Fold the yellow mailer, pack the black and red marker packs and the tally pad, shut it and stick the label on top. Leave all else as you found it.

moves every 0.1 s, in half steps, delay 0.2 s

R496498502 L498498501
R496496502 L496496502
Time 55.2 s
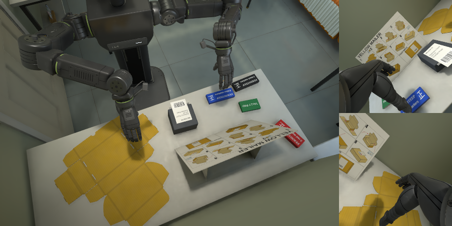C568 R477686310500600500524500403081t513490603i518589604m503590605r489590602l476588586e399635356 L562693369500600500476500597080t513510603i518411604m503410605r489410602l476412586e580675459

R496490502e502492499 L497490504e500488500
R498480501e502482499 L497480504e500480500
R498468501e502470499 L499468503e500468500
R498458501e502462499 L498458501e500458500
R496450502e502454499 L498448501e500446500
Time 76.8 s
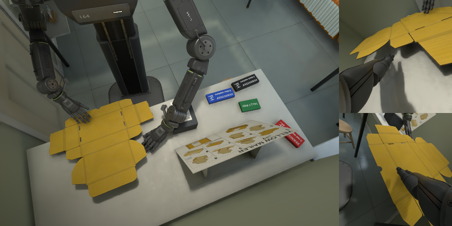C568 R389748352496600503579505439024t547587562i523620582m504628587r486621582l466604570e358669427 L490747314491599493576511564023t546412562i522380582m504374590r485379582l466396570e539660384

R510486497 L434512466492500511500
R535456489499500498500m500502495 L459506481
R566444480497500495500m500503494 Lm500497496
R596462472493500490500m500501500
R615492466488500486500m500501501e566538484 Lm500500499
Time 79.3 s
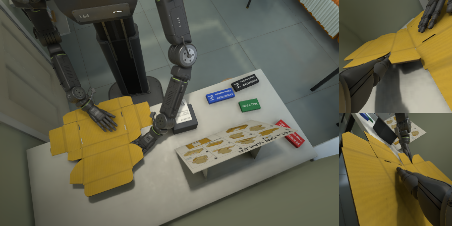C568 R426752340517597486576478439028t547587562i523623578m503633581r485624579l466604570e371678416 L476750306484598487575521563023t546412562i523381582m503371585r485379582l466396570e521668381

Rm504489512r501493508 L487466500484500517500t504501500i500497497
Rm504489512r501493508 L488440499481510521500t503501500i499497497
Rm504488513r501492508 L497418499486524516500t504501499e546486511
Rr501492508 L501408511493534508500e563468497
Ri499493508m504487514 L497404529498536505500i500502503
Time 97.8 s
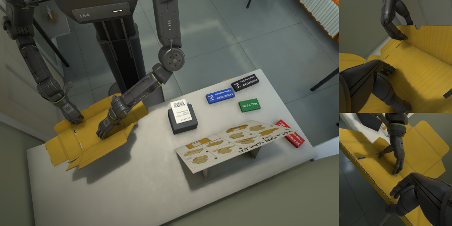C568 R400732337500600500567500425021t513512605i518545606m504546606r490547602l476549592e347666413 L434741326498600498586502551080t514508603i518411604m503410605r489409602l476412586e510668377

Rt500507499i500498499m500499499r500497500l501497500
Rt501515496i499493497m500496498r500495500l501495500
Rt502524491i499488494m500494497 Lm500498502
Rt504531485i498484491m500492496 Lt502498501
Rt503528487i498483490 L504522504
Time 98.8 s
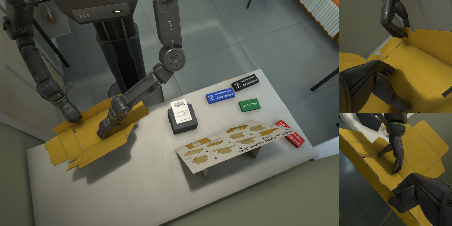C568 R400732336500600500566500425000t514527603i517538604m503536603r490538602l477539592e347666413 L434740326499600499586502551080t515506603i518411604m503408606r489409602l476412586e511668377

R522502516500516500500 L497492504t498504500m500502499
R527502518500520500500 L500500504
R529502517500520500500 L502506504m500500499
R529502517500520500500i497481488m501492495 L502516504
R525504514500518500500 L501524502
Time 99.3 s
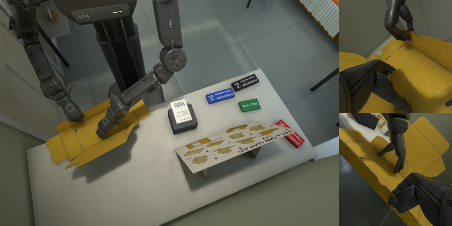C568 R403732338500600500559500419000t514527603i517537604m504536604r490538602l477539592e354669420 L434738326500600500585500552080t513511603i518411604m503411606r489409602l476412586e511668377

L501528502
L503526501
L504524503
hold
R503504501 L504520503
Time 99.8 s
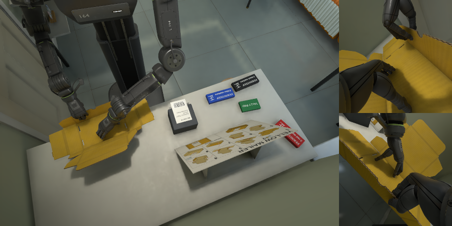C568 R406732340500600499551499414000t513527603i517537604m503536603r490538602l477539592e361671424 L433741326498600499585502552080t513511603i518411604m503411604r489409602l476412586e510668377

Lm501498502
hold
R501504506t502519493i498489494m501495497 Lt500498501m501497502
R498502514t500502500i500499500m500499500
R495482521t500499500i500501500m500501500r500501500l500501500 Lm501496502
R495444521t500499500i500501500m500501500r500502500l500502500
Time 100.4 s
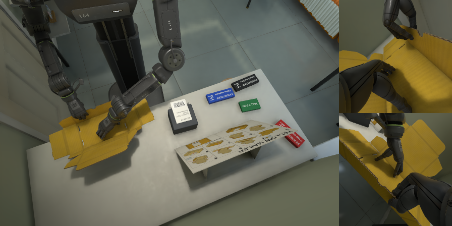C568 R406732341500600499551499414000t513526604i518538604m503537604r490538602l477539592e360671424 L433741326497600498585503552080t513512603i518411604m503412604r489409602l476412586e510669378

R483422520501496502500t500502499i500498499m500499499r500501500l500501500 Lt499497501
R463428521500488500500t500502499i500501500m500500499r500501500l500501500 Lm501496502
R440456524502480499500t500497500i500510501m499508500r500507500l499506500 Lt499497500m501496502
R421480526502474499500t500491501i501520502m499519502r500515501l499517501
R412492529502470499500t500496501i500512502m500512502r500508500l499511501
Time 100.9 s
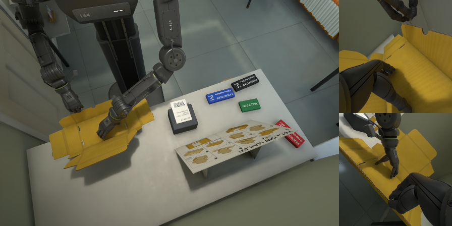C568 R402721346500600499554499416000t513525603i517536603m503538603r490540602l477541592e355666428 L434741326497600498585504552080t513511603i518411604m503411605r489409602l476412586e510669378

R410498530500468500500t500494501i500512501m501511501r500511500l500508500e393386469 L501522502505500493500
R410498530500468500500l501506499e399376455 Lt499497501
R408498531501468502500t500491500i500510499m500510500r500511500l501509499e407364431 Lm500496500
R422498524503472501500t500488500i500513500m500513500r500512500l501512500e424376422
R452500511t500484500i500517500m500516500r500512500l500515500e457420441
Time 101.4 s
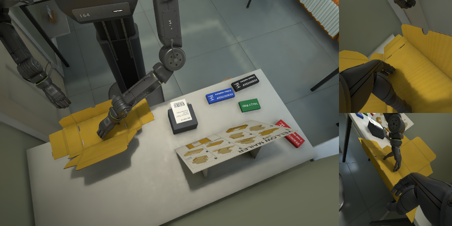C568 R384719353501600499572499431027t513516605i518556606m503556605r490557602l477557592e331644423 L434741326497600497585504553080t513511603i518411604m504411606r489409602l476412586e510669378

Rt500483500i500518500m500517500r500517500l500515498
Rt500484499i500518500m500517500r500516500l500514496 Lm500495501
R502502499500500500500i500513499m500516500r500519499l500514494
Ri500508498 Lt500496501
Lt500495502m500495501
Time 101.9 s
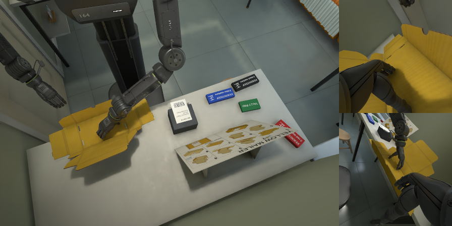C568 R375718356500600500579500438078t512492604i518584606m503582605r490580603l477579590e321627413 L434741326497600498585503553080t512511603i518411604m504411605r489409602l476412586e510669378

hold
Lm500494501
Lt500495501
hold
Lm500494500
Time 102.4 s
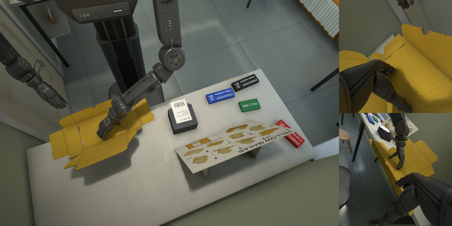C568 R376718356500600500579500438081t513490603i518585606m503589605r490590602l477587586e321628413 L434741326497600498585503552080t513510603i518411604m503411605r489409602l476412586e510669378

hold
hold
Lt501495501
hold
Lt501494501
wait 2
Lt501495501
Lt501497500
Lt501498500
hold
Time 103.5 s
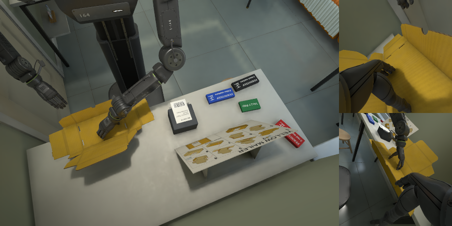C568 R376718356500600500579500438081t513490603i518585606m503589605r490590602l477587586e321628413 L434741326498600498585503552080t513509603i518411604m504410605r489409602l476412586e510669378

R504502498 L504522500t501497501 B499498501
R508500498 L509522500t501496501m500495501 B498495502
R513500498 L515522499504502496500 B498492502
R517502498500502500500 L518522500 B497490503
R521502498 L522522500m499495500 B497488503
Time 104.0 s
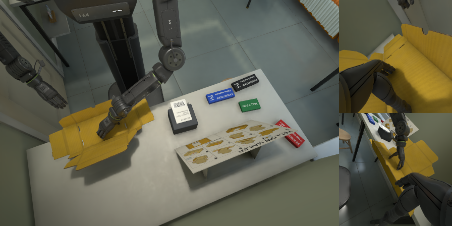C568 R376718356500600500579500438081t513490603i518585606m503589605r490590602l477587586e320629414 L434741326498600498585503553080t513510603i518411604m504410605r489409602l476412586e509668378

R526502498 L524522499506502495500 B496487504
R527502500502502499500 L526522498 B496486504
R529502496 L528522497506504495500 B495485505
R530500498500504500500 L529522499 B495485505
R530500498 L529520499 B495485505
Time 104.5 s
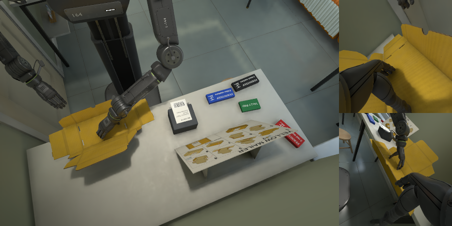C568 R375718356500600500579500438081t513490603i518585606m503589605r490590602l477587586e318634417 L433741326498600498585503552080t512510603i518411604m503411605r489409602l476412586e508667379

R529500499 L529520499504502496500m500495501 B496486504
R529500499 L527520500m501495501 B496487504
R524502499500502500500 L524520499504502496500t503496501 B496488503
R521502498 L521522501 B497490503
R517502498 L516522501 B498492502
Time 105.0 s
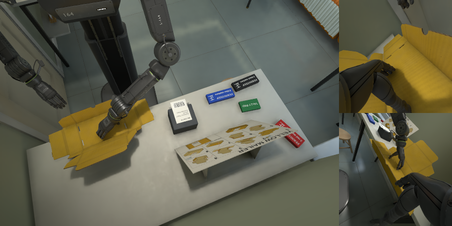C568 R375718356500600500579500438081t513490603i518585606m503589605r490590602l477587586e314643420 L433741326498600498585503552080t512510603i518411604m503410605r489409602l476412586e505666382

R513500498 L512522501506502495500 B498495502
R509500495 B499497501
hold
hold
R501502497502500499500
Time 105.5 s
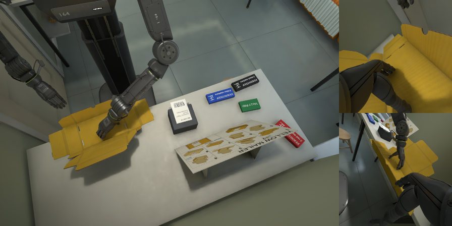C568 R375718356500600500579500438081t513490603i518585606m503589605r490590602l477587586e313645421 L434741326498600498585503552080t513510603i518411604m503410605r489409602l476412586e504665382

Lm500495501
hold
hold
L499502498500500500500
hold
L498502496t501497501
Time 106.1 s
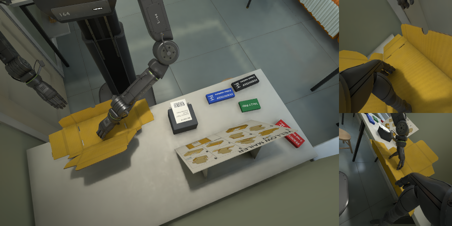C568 R375718356500600500579500438081t513490603i518585606m503589605r490590602l477587586e313645420 L434741326498600498585503552080t513509603i518411604m504410605r489409602l476412586e504665382

Lt500496501m500503500
Lt499496501m500505499
Lm499506500
Re510508511 Lm499504500
Re531526536 Lt499497501m499503500
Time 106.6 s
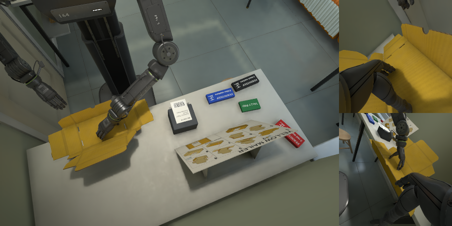C568 R375719355500600501579500438081t513490603i518585606m503589605r490590602l477587586e313645421 L433741325498600498585503552080t514509603i518411604m504408605r489409602l476412586e504665382

Re556544557 Lm500503500
Re575556568 Lt499497500
Re587560566 Lt499498500
Re598560560 Lt499498500
Re608558553
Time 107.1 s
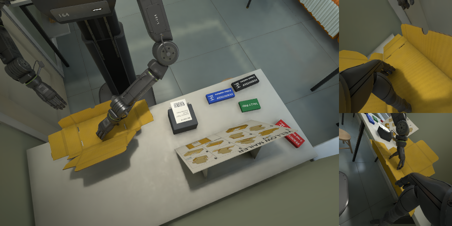C568 R375719355500600501579500438081t513490603i518585606m503589605r490590602l477587586e325654431 L433741325498600498585503552080t513508603i518411604m503411605r489409602l476412586e504665382

Re598548538 Lt500498501
hold
Lm501500500
Lt500498500
Lm500499500
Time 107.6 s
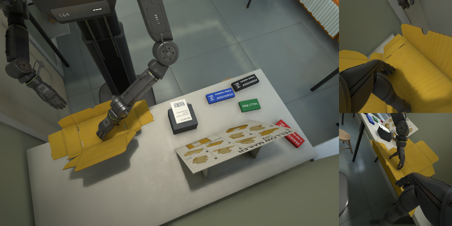C568 R375719355500600500579500438081t513490603i518585606m503589605r490590602l477587586e341662439 L433741325498600498585503552080t513508603i518411604m503412605r489409602l476412586e504665382

Lt500499500
hold
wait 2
Lt501499500m500499501
hold
hold
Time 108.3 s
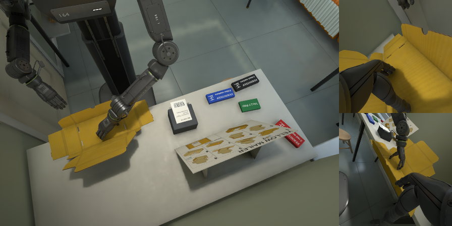C568 R375719355500600500579500438081t513490603i518585606m503589605r490590602l477587586e341662439 L433741325498600498585502552080t512508603i518411604m503411605r489409602l476412586e504665382

hold
hold
Lm500499500
hold
Lm500499499
Lt501499500
Lm499499499
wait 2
Lm500501501
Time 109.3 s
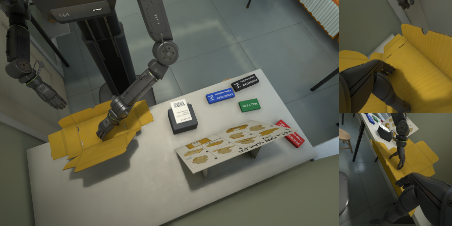C568 R375719355500600500579500438081t513490603i518585606m503589605r490590602l477587586e341662439 L433741325498600498585502552080t513508603i518411604m503410605r489409602l476412586e504665382

R497506499500498500500 L502504504500500500500t502499501
R485528488500488500500 L503512505502500499500
R471552474500478500500e468512451 L504520507504500496500m501501500
R460568464498472501500 Lt502499500
R456574462498470501500 L504520507
R456574462500468500500 L504520507
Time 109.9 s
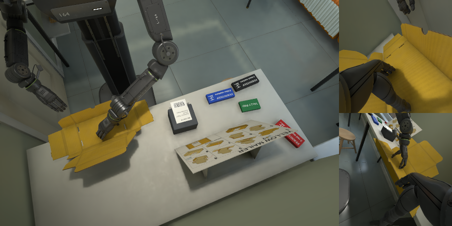C568 R371726352500600500585500447081t513490603i518585606m503589605r490590602l477587586e337664432 L433741325499600499585501552080t512507603i518411604m502409604r489409602l476412586e503665381

R461566459500470500500 Lm502502502
R480536452500478500500 Lm502503502
R499502445498486501500 Lm502503503
R512478440501490502500 Lt503499500
R517472440501492502500 Lm502504503
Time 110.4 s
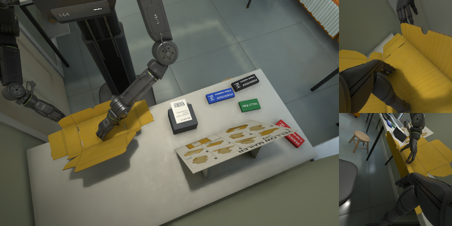C568 R365737342501600500593499464081t513490603i518585606m503589605r490590602l477587586e332667415 L433741325499600499585501552080t512507603i518411604m503409604r489409602l476412586e503665381

R528474445
R538476452e516516461
R551478463e523518470 Lm502505503
R558482473497502499500 Lt503499501
R564492485497506499500m500502500
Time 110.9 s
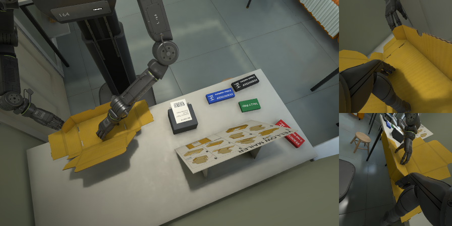C568 R371732331500600500595500468081t513490603i518585606m503588606r490590602l477587586e333670405 L434741325499600498585502552080t513507603i518411604m503409605r489409602l476412586e504665382

R565502501500512500500
R564512517500518500500 Lm502505502
R558518531500522500500
R550520542500526500500i501507498 Lt503499500
R540522549500528500500i501507498
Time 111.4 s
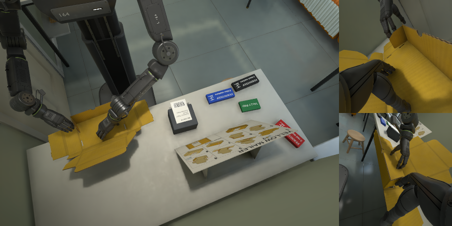C568 R385732331500600500591500459081t513490603i517584606m503590606r490590602l477587586e340674407 L433741325498600498585502552080t513508603i518411604m503410605r489409602l476412586e504665382

R532524555500530500500i501507498
R525522554500528500500i501505498
R517516538500518500500 Lm502506502
Ri501502500
Lt504500500
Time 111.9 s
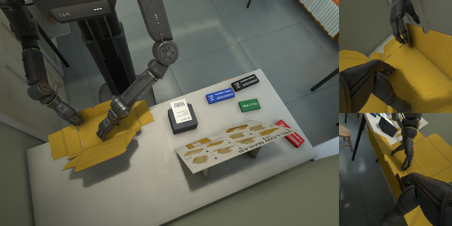C568 R392737342500600500581500441081t513490603i517591603m503590606r490590602l477587586e349675421 L434741325498600498585502552080t513507603i518411604m503409605r489409602l476412586e504665382

Ri501499500
Ri501499501
Ri501498501 Lm502507503
hold
R498498501i500497501
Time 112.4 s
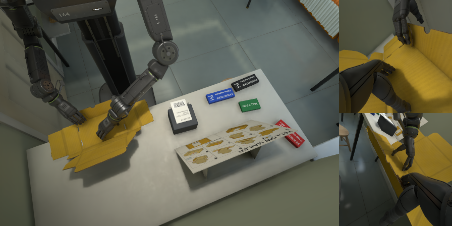C568 R392737343500600500580500441081t512490603i518592603m503590606r490590602l477587586e350675422 L434741325498600498585502552080t513508603i518411604m503409605r489409602l476412586e504665382

hold
hold
Ri500498501 Lm502508502
hold
hold
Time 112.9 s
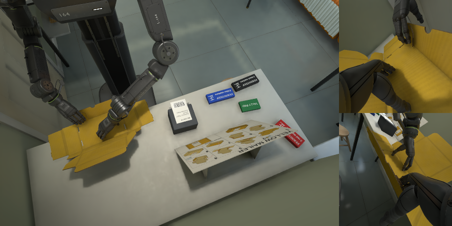C568 R392737343500600500581500441081t512490603i518590604m503590606r490590602l477587586e349675422 L434741325498600498585503552080t513508603i518411604m503409605r489409602l476412586e504665382

Ri500497501
hold
hold
hold
R488488472500486500500e482504464 Lt503499500m502509502
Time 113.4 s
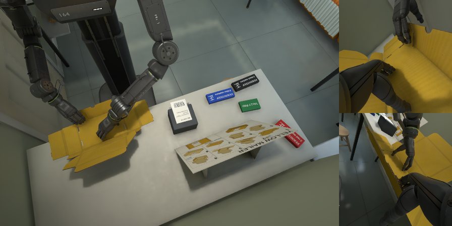C568 R392737343500600500581500441081t512490603i518589604m503590606r490590602l477587586e349675422 L434741325498600498585502552080t513508603i518411604m503410605r489409602l476412586e504665382

R476476443500470500500e460502426
R452466423500460500500i499499500e440496400
R438464422500460500500i500501500
R436464414500472500500
R446464402
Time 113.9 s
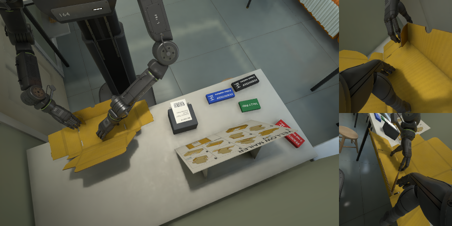C568 R387733334499600500589500455081t513490603i518587605m503590606r490590602l477587586e344675412 L434741325498600498585502552080t513508602i518411604m503410605r489409602l476412586e504665382

R468468388500500500500 Lm502509503
R487472381500506500500
R501476378500510500500 Lm502510503
R510480378500508500500
R523490381500506500500
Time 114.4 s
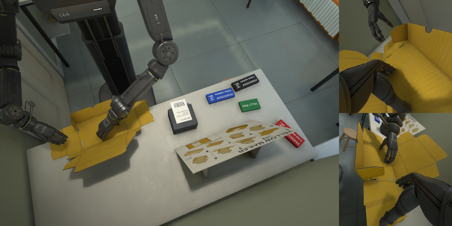C568 R378726308500600500592500461081t513490603i518589604m503590606r490590602l477587586e339673386 L434741325498600498585503552080t513508602i518411604m504410605r489409602l476412586e504665382

R533502387
R534524418
R530546453
R522564486
R516566505
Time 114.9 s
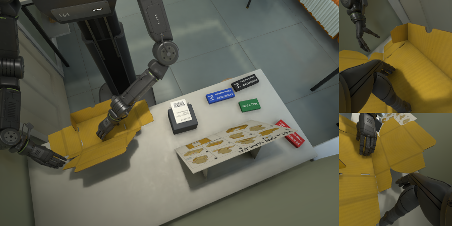C568 R384728287500600501591500459081t513490603i518589604m503590606r490590602l477587586e350670365 L434741325498600498585503552080t514508602i518411604m504410605r489409602l476412586e504665382

R505534524498496501500
R496498540498492501500
R493472553498490501500 Lm501511503
R498466559500488500500
R511470562500488500500e475512553 Lt502499501
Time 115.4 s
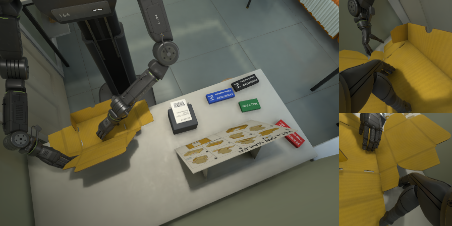C568 R385734292500600500592500462081t513490603i517589604m503590606r490590602l477587586e350672369 L434741325498600498585503552080t513508602i518411604m504410605r489409602l476412586e504665382

R522476561i501501500
R532488560502498499500 Lt502498500
R541498558502506499500 Lt502498500
R549508552502512499500
R554514544500518500500
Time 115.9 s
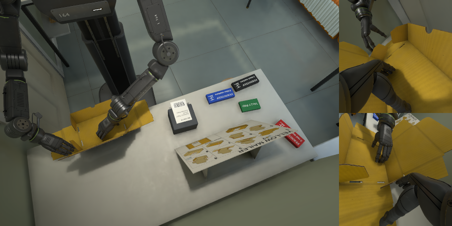C568 R388729304500600500594500466081t513490603i517588604m503590606r490590602l477587586e347674378 L433741325498600498585503552080t513509602i518411604m503410605r489409602l476412586e504665382

R558520535500524500500i502502499 Lm502510502
R559522528500528500500i502503499
R563526518500530500500
R559528510500530500500i500503499
R543520505500522500500i499500500
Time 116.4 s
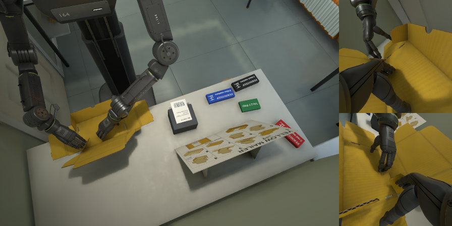C568 R400733312500600500587500451081t513490603i519588605m503590606r490590602l477587586e352678388 L433741325498600498585503552080t513508602i518411604m503410605r489409602l476412586e504665382

hold
hold
Rr500501500 Lm502511502
hold
Lt503499500
Lm502511503
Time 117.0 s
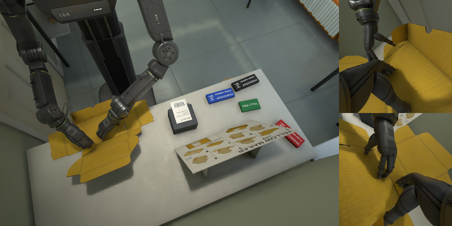C568 R407736313500600500580500441081t513490603i518589604m503590606r490590602l477587586e359681392 L433741325498600498585502552080t513508602i518411604m503410605r489409602l476412586e504665382

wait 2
R474488497500486500500 Lm502512503
R448472495500472500500
R428448482500464500500e432474463
R426430473500464500500e435470456
R444408473500472500500e443468457
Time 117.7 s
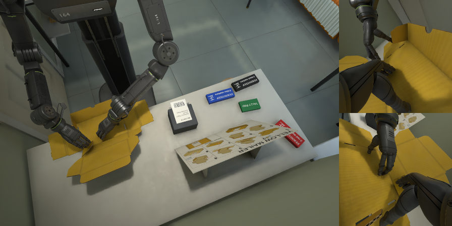C568 R400732312499600500587501451081t513490603i518589604m503590606r490590602l477587586e352679389 L434741325498600498585503552080t513508602i518411604m504410605r489409602l476412586e504665382

R461400484e433462465
R462416513498500496500e431466506
R449444541498514492500
R433476567495526487500
R422494580493532486500 Lm501512503
